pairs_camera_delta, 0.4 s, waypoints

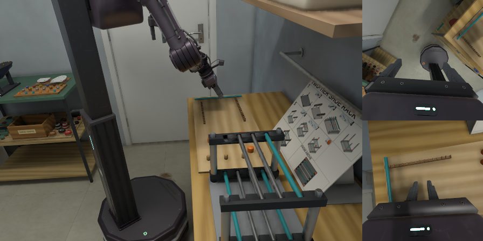R 199 -129 1279, 55 75 36, -9 48 -87, 23. L -125 -457 1428, 8 87 49, 56 37 -74, 110. Base. Camera 634, -8 -87 -49

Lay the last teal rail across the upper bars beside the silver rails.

R: position x=+2 y=-32 z=+129 rotation rx=+1.1 ry=-4.7 rz=-1.9 | L: position x=-1 y=+0 z=+0 | base forward=+0 left=+0 turn_left=+0.0
